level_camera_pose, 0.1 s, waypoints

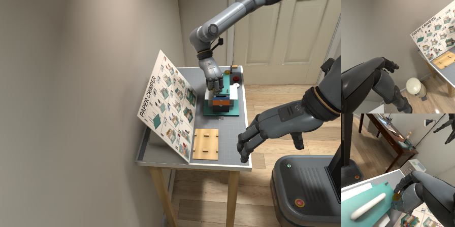R 100 665 813, 0 100 0, 29 0 -96, 20, tips 17 27 124, 25 63 125, 6 63 125, -13 40 67. L 161 450 336, 0 100 0, 100 0 -9, 96, tips 17 13 122, 29 -106 123, 6 -107 125, -18 -107 121. Base. Camera 1609, -9 69 72, 99 14 0
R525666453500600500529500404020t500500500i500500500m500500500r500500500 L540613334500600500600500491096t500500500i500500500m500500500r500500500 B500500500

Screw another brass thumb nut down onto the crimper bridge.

R525666454500600500528500404003t501514496i500495498m500496497r500500497 L540612334500600500599500490096
